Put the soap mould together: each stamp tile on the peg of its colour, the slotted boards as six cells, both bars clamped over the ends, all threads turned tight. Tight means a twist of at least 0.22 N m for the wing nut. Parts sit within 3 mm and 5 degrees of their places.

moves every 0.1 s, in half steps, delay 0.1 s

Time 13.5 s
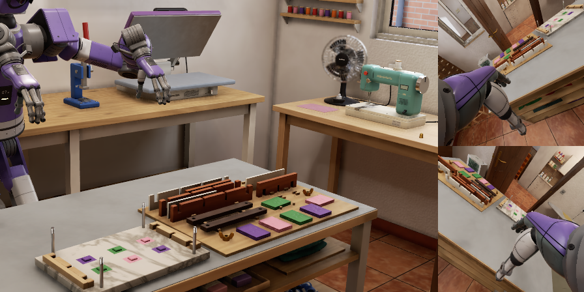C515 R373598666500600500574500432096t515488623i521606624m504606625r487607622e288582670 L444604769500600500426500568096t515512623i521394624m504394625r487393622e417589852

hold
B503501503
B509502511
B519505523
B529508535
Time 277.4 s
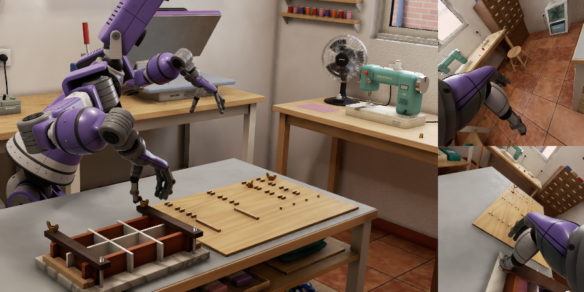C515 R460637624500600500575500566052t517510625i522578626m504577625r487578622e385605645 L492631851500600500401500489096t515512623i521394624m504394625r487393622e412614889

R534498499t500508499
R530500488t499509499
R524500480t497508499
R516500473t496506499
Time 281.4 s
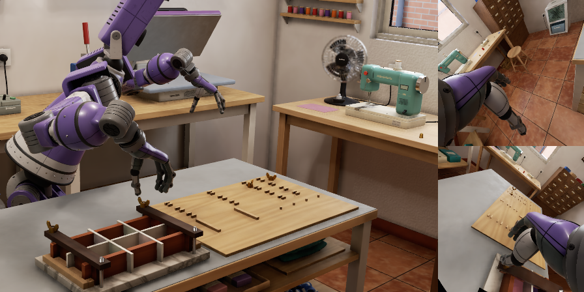C515 R460632624500600500575500566045t518517624i522578626m504577625r487578622e387605645 L492631851500600500401500489096t515512623i521394624m504394625r487393622e412614889

hold
hold
R503488503t500505500i499495500m500495500r501495500
R511478511500498500500t500505500
R532484540500494500500i500495500m500495500r500495500
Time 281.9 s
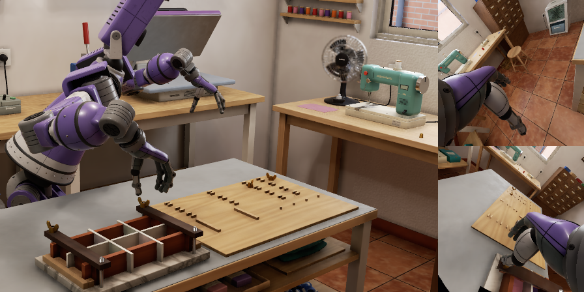C515 R460632624500600500575500566044t515517624i521577626m504576625r487577622e387604645 L492631851500600500401500489096t515512623i521394624m504394625r487393622e412614889

R556502568500492500500t500504500i500494500m500495500r500495500
R575514588500488500500t500504500
R582518598500488500500t500501500i500499500m500499500
R584518601500488500500t500504499i500497499m500498499e549492487
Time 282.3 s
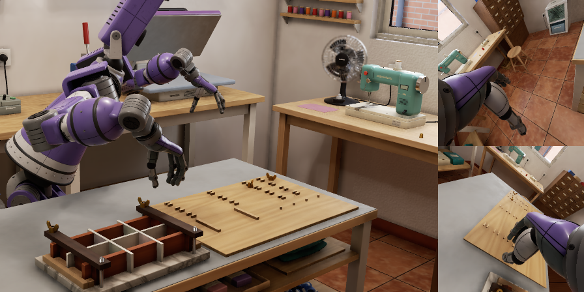C515 R470631636500600500572501570031t515523624i521569626m504569625r488570622e391603643 L492631851500600500401500489096t515512623i521394624m504394625r487393622e412614889

R585518603500488500500t500501500i500499500m500499500e562490486
R584518601501488498500t500503500i500497500
R584518601502486499500t500506499i500496500m500498500
R587518604502486499500t499500500i500501500m500501500
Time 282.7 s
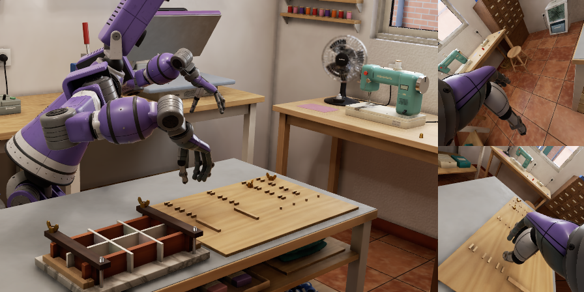C515 R487635657499600499565501576027t515525624i521567625m504568625r488569622e403600641 L492631851500600500401500489096t515512623i521394624m504394625r487393622e412614889

R586518601501488498500t500498500m500501500
R586518601501488498500
R586518601501488498500
R584518601501488498500
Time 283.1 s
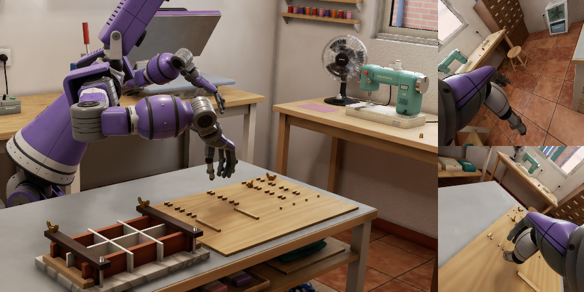C515 R505638678499600500557501582028t515526624i521568625m504568625r488569622e422594641 L492631851500600500401500489096t515512623i521394624m504394625r487393622e412614889

R587518604501486498500
R586518601501488498500e614478545
R588518602501488498500e611478554
R588518602501488498500e612486569
